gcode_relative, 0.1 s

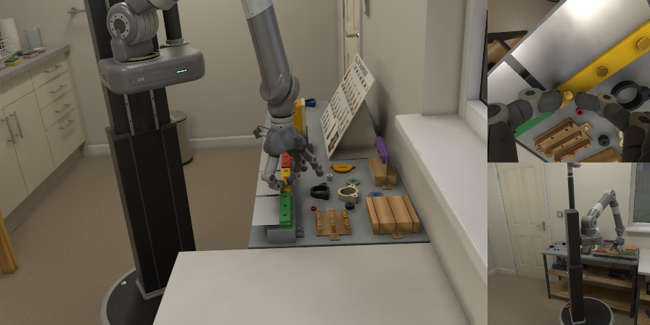R 469 247 836, 0 -1 -100, -30 95 -1, 14, tips 0 -20 158, 30 113 166, 0 18 160, -30 113 166. Base. Camera 1583 -362 1457, -84 37 -39, 44 89 -10

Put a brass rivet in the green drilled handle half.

G91 G1 X0.0 Y0.0 Z4.0 A0.0 B0.0 C0.0 S14.3
M100 (index) 0.0 1.4 -1.1
